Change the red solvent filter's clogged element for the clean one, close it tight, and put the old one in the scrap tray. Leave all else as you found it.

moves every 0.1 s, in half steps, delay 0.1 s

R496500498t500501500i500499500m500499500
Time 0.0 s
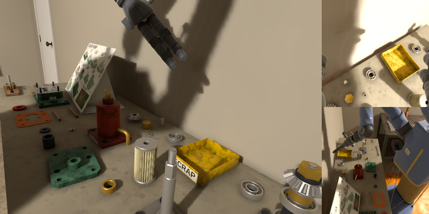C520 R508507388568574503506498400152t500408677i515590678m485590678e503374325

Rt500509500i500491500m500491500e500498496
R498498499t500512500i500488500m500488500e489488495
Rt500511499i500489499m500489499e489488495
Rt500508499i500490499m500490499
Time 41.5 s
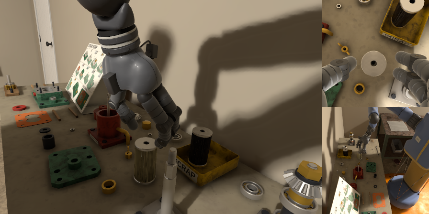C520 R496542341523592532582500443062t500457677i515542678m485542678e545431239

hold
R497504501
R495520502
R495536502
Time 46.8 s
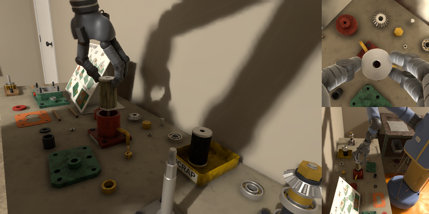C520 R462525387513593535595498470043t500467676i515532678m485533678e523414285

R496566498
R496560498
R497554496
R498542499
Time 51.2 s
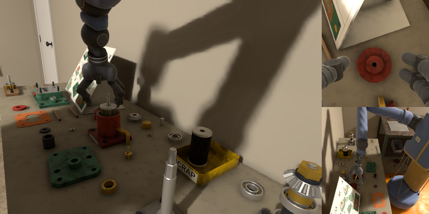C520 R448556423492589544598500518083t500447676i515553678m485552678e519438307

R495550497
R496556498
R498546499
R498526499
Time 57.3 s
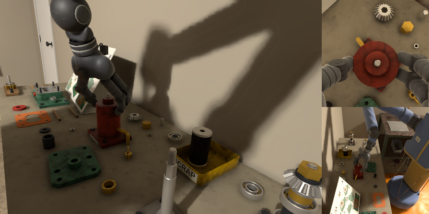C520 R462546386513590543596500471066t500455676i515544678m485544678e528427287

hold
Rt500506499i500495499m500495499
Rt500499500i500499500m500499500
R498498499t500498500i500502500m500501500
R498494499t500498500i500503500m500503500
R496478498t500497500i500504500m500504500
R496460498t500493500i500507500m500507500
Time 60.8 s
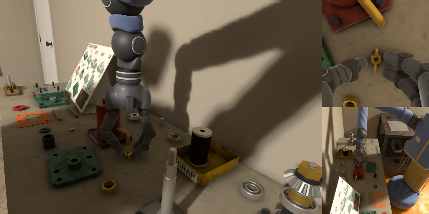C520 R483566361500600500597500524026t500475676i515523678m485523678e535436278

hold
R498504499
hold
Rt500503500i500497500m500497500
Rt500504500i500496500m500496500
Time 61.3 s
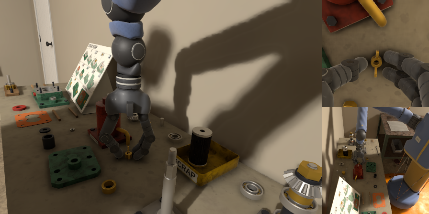C520 R483569361500600500597500524025t500475676i515523678m485523678e536437279

Rm500496500
Rt500504500i500496500m500496500
Rt500504500i500496500m500496500
Rt500504500i500496500m500496500
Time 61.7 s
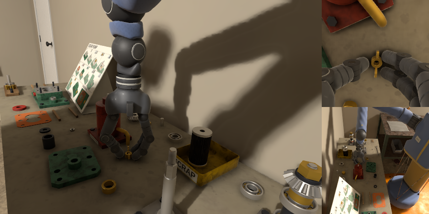C520 R483569361500600500597500524018t500478676i515519678m485519678e536437279

Rt500504500i500496500m500496500
Rt500504500i500496500m500496500
Rt500504500i500496500m500496500
Rt500499500i500501500m500496500
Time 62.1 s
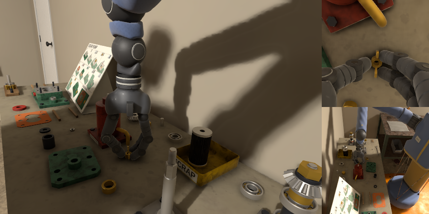C520 R483569361500600500597500524010t500482676i515515678m485514678e536437279

Rt500501500i500499500m500501500
Rt500503499i500497499m500499499
Rt500505499i500496499m500498499
hold
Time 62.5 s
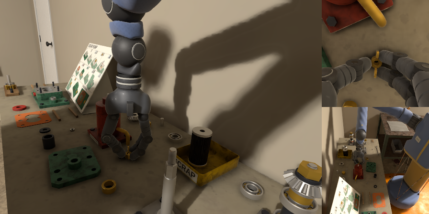C520 R483569361500600500597500524009t500482676i515514678m485513678e536437279

hold
R498478499498504499500
R498450499501510498500
R496420500501520498500i500496499m500497499e496456478
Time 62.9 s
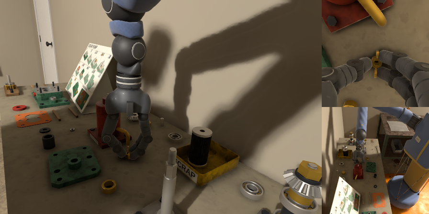C520 R483569361500600500597500524008t500483676i515514678m485513678e536436278

R493400501500528500500e491446478
R489390508500532500500e487446482
R486392513498534499500e486450488
R480396521498534499500e479450501
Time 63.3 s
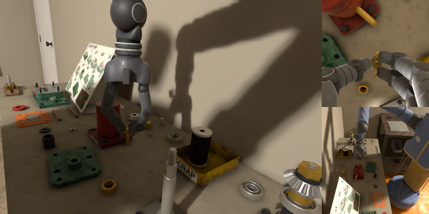C520 R482548362500600501600500504007t500483677i515513678m485513678e534426273

R472402533498532499500e463432515
R458430552498532499500e444430543
R444462570500532500500e444458566
R438496578500532500500
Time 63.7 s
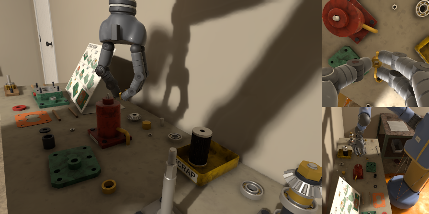C520 R478529367500600500598500483007t500483677i515513678m485512678e526412277

R440518577500530500500
R450524562500524500500
R464518540503516499500
R479506519503508499500
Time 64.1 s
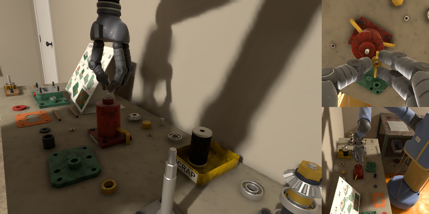C520 R465530385500600499591499459007t500483677i515513678m485512678e516413294

hold
R498500499
R498502499502500501500
hold
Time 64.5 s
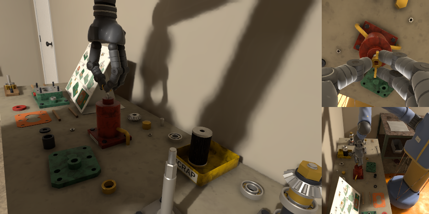C520 R463530387500600500590500456007t500483677i515513678m485512678e515414297

R496506498
R496512500
R496514500498500499500
R496512498
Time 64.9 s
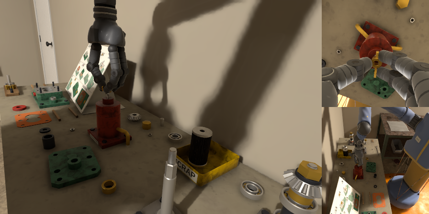C520 R462532388500600500590500456007t500483677i515513678m485512678e516415297

R496512498
R498512499
R498508499
hold
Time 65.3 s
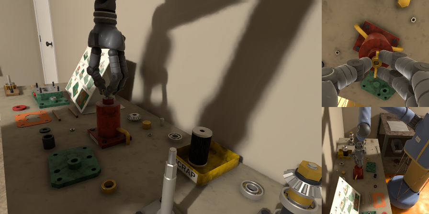C520 R462534388500600499590500455007t500483677i515513678m485512678e515416298

hold
Ri500497499m500498500
Rt500501500i500499500m500499500
Rt500499500i500501500m500501500
Rt500498500i500502500m500502500
Rt500496500i500503500m500503500
Rt500495500i500505500m500505500
Rt500489500i500513500m500513500
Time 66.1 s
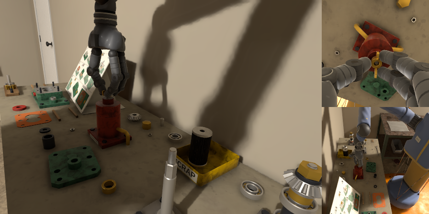C520 R462535388500600499590500455012t500481677i515515678m485515678e515416299

Rt500482500i500519500m500520500
Rt500482500i500520500m500521500
hold
hold
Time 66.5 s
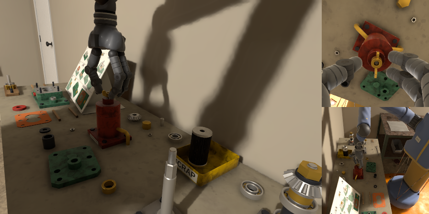C520 R462535388500600499590500455041t500466677i515530679m485530678e515416299

hold
R501500498
R516498495e506496488
R531496491503502499500e514496478
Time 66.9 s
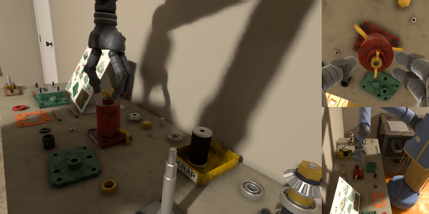C520 R463535388500600499590500455060t500458677i515540679m485540678e516416298

R537496498503506499500
R537498507500510500500
R537502503498514499500
R534502490500514500500
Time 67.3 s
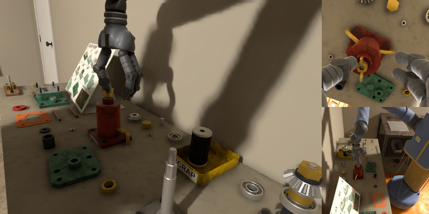C520 R471534388500600500588500452060t500458677i515540679m485540678e518416295

R528500472500514500500
R521500459501514498500
R505500455501512498500
R487500455500512500500t500503499
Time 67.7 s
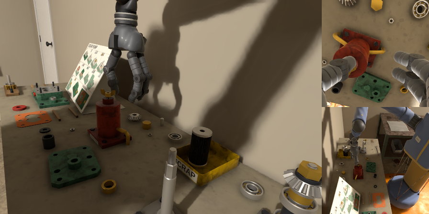C520 R477534383500600500582500443062t500456677i515540679m485540678e523418289

R470500462498514499500t500503499e507498486
R461500471498512499500e499496497
R454502488500512500500e493498510
R453502503500512500500
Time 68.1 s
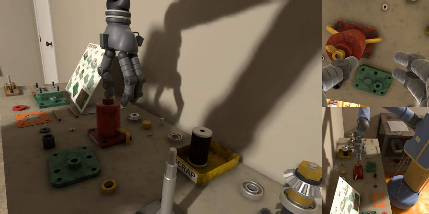C520 R473534375500600500576500435058t500460676i515540679m485540678e525417285

R460502518500512500500
R468502528500512500500t500497501
R484502537500514500500t500496501
R499500538500514500500
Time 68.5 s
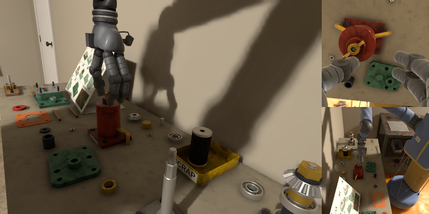C520 R465534378500600500569500428057t500461676i515540679m485540678e521417290

R517500529500514500500t500496501
R528500519500512500500
R534500504500514500500t500498500
R535500489500514500500
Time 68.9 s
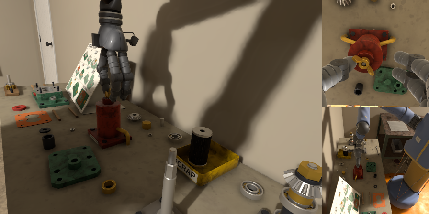C520 R467534384500600500562500422061t500457677i515540679m485540678e520419294

R530500472501514498500t500502500e518498469
R517500462501514498500t500503500e513482466
R499500457501514498500t500504499e505472469
R486500457500514500500t500505499e505478473
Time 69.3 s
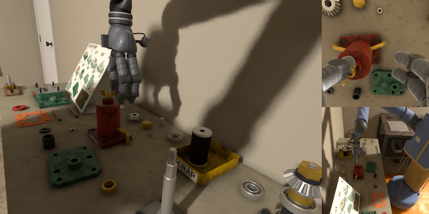C520 R474534380500600500553500415064t500454677i515540679m485540678e523418288

R470502462500512500500t500505499
R460502473500512500500
R452502489498512499500t500503500
R451500504498512499500t500501500
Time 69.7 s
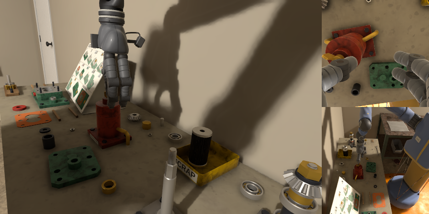C520 R469535372500600501544500410059t500459676i515540679m485540678e524415284

R456500520500512500500
R468502531500512500500t500498500
R486502536499512502500t500496501
R500500536499512502500
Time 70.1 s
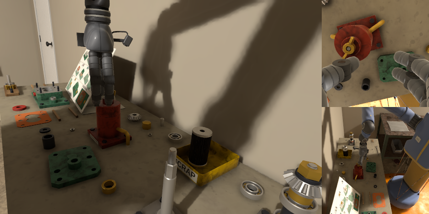C520 R461535376500600500535500406056t500462676i515540679m485540678e520415291

R504500522500508500500t500495501
Rt500495500
hold
hold
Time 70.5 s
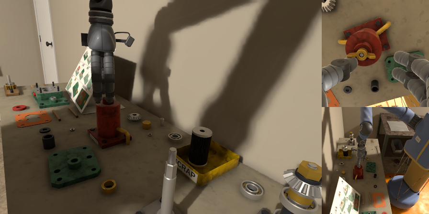C520 R462535381500600499530500405060t500458677i515540679m485540678e518416294

R509500509500506500500e498498499
R522500518500512500500
R531500509501514498500
R533502492501514498500
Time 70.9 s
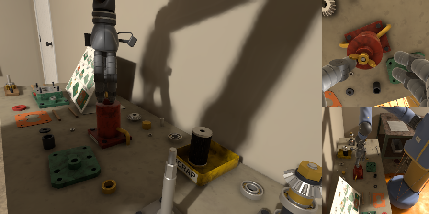C520 R463535382500600499527500404061t500456676i515540679m485540678e518416294

R526500475500512500500t500501501
R516500463500512500500t500502501
R501500458501514498500t500504500
R485502459501514498500t500505499
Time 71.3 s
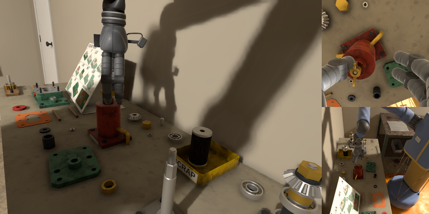C520 R470535379500600500517500401064t500454677i515540679m485540678e522417289

R470500467500512500500t500505499
R458500476500512500500t500505499e496496503
R451502491498512499500e489494517
R450502506498512499500e483498529
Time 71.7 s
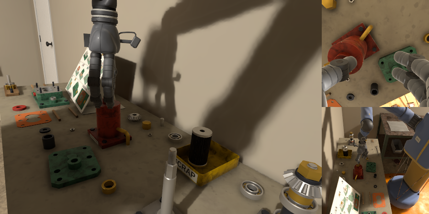C520 R465535372500600501506501400060t500458677i515540679m485540678e524417286

R459502524499512502500e481502533
R469500534499512502500
R485500539500510500500t500498501
R501502538500510500500t500497501
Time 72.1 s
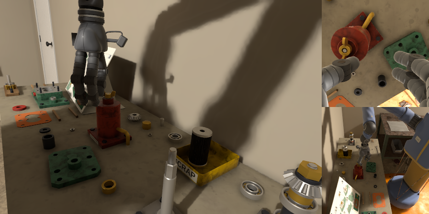C520 R457535376500600500497500400056t500462676i515540679m485540678e519417293

R515502532500512500500t500495501
R527502523500514500500
R533500506500514500500t500495500
R534500490503512499500
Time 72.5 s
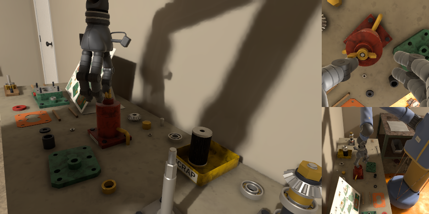C520 R460535383500600499488499401059t500459677i515540679m485540678e518418296

R528500476503512499500e520500470
R517500466501512498500e509480469
R499500462500514500500t500501500e500470473
R484500461498514499500t500502500e501480480
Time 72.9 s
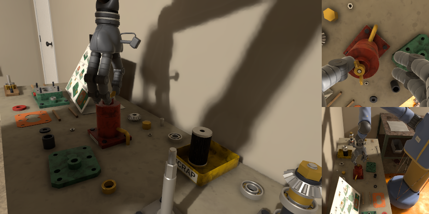C520 R466535380500600500480500402063t500455677i515540679m485540678e521417290

R470502467498512499500t500504500e502494492
R458502476500512500500e498500504
R452500493500512500500t500505500
R451500509500512500500t500504500
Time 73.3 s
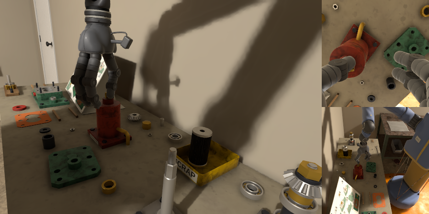C520 R461535372500600500469500405062t500456677i515540679m485540678e521414288

R458502526500512500500
R468502537500512500500
R485502542500512500500
R502500541500512500500t500498500
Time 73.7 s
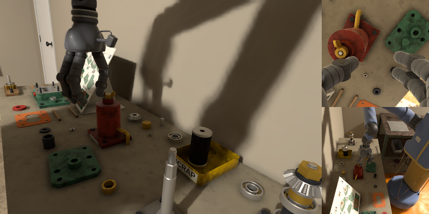C520 R453535377500600500460500408057t500461677i515540679m485540678e517415296

R517500533500510500500e495504509
R525502522500510500500t500496500e501500498
R520502510500508500500e505504496
Rt500496500
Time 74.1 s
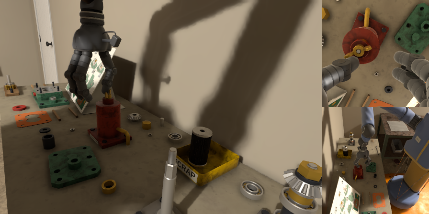C520 R455535383500600500453500411057t500461676i515540679m485540678e515415299

R498500499t500497500
Rt500497500
hold
R498500499500508500500
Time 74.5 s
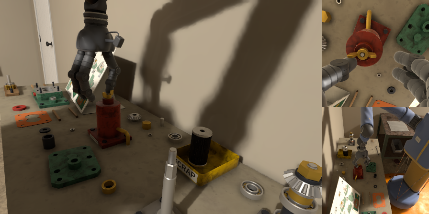C520 R457535384500600499451499413060t500457676i515540679m485540678e515416299

R498500499500520500500
R497500501501528498500
R495502504501536498500t500501500
R495500506500538500500
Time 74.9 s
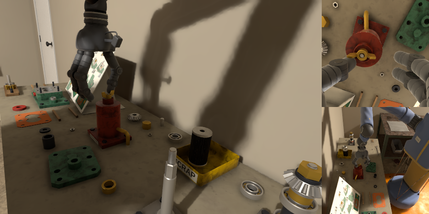C520 R457535385500600500441500419062t500456676i515540679m485540678e515417299

R496500507500540500500e502508505
R496500507500540500500e495496506
R495500506500540500500e484478505
R496500507501538498500t500501501e487482504
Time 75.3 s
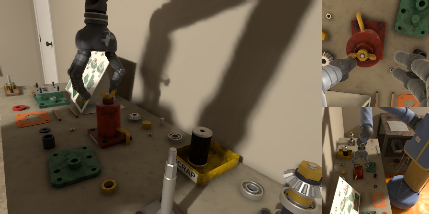C520 R457535387500600500420499440061t500457676i515540679m485540678e515418300

R496500507501538498500e495498504
R497500505500540500500t500502500e499508506
R500502504500540500500
R500502500500538500500
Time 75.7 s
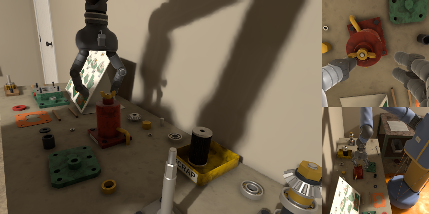C520 R456535388500600500408500461061t500457677i515540679m485540678e513416301

R499500497500536500500
R500500496500536500500
R498500495500538500500
R497502492500538500500e503504499
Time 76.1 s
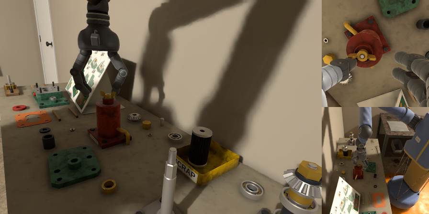C520 R457535390500600500401500487061t500457677i515540679m485540678e514418301

R497502492498538499500t500503500e494488499
R497500489498538499500t500503499e489478499
R495500488498540499500e494488499
R494502486500540500500t500504499e503504499
